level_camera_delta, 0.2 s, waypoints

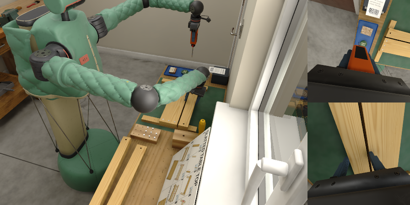R 233 962 1175, -19 98 6, -93 -20 30, 60. L 278 738 1584, 2 100 -1, -32 0 -95, 42. Base. Camera 1009, 0 64 77, 100 0 0

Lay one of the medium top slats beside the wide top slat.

R501496499 L500499500500500500490 B500500500
